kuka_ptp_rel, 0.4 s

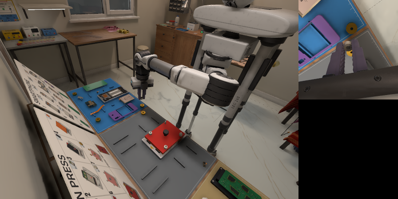R joints -31 105 84 127 75 85 17, 555 -212 84, 0 0 -100, -92 39 0, 14. Torso joints 528. Base. Camera 975 260 556, -57 -55 -61, -73 68 7

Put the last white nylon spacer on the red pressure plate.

PTP_REL {A1 -17.95, A2 -0.45, A3 -2.44, A4 7.27, A5 -0.26, A6 0.29, A7 -0.82}
GRIP(9.0)
